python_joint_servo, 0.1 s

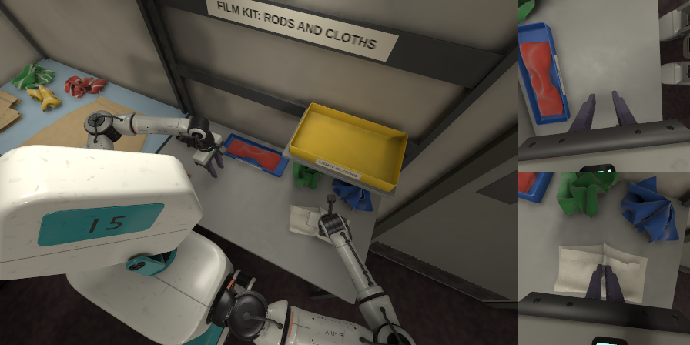R joints 94 81 -107 121 70 -60 38, 450 -352 47, 37 5 -93, 14 -99 0, 9. L joints 101 35 -97 103 -80 83 -24, 443 113 127, 0 -9 -100, -100 1 0, 40. Torso joints 326. Base. Camera 77 -259 973, 44 22 -87, 43 -90 -1
right.servo_j([1.635, 1.405, -1.866, 2.113, 1.220, -1.052, 0.659])
right.gripper.move(0.009)
left.servo_j([1.754, 0.617, -1.692, 1.805, -1.391, 1.444, -0.414])
left.gripper.move(0.040)
torso.move(0.326)
base.move(0.000, 0.000, 0.000)

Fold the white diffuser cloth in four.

right.servo_j([1.668, 1.427, -1.828, 2.142, 1.265, -1.113, 0.643])
right.gripper.move(0.005)
